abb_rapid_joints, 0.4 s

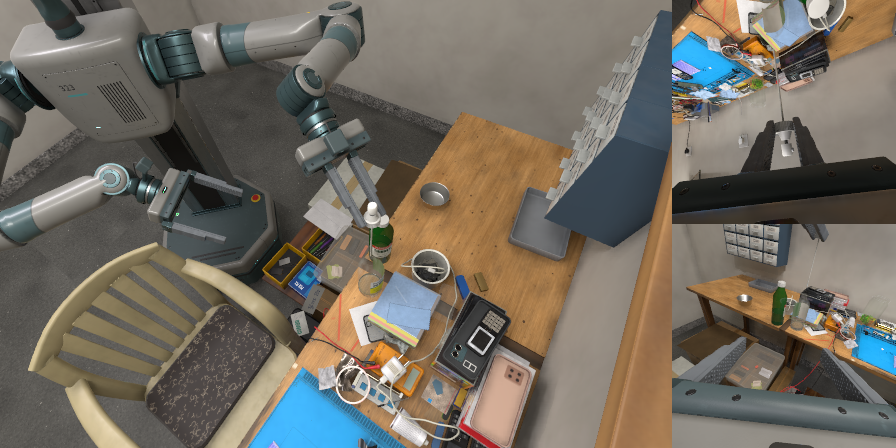R joints 82 7 -92 116 -151 46 -118, 499 289 203, 31 85 -42, 94 -34 0, 128. L joints 122 80 -107 110 -128 64 -123, 679 597 357, 81 30 -50, -34 94 1, 31. Torso joints 616. Camera 998 509 884, -51 4 -86, 20 98 -7
T_ROB_R: MoveAbsJ [82.4,7.3,-91.8,116.4,-151.2,45.9,-118.2], vmax, fine, tool0;
T_ROB_R: g_MoveTo 127.6;
T_ROB_L: MoveAbsJ [122.0,79.9,-107.4,110.0,-128.1,63.9,-123.0], vmax, fine, tool0;
T_ROB_L: g_MoveTo 30.9;
Set_torso [615.8];

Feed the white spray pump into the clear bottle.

T_ROB_L: MoveAbsJ [120.1,80.7,-108.0,110.8,-130.2,62.2,-121.5], vmax, fine, tool0;
T_ROB_L: g_MoveTo 28.2;
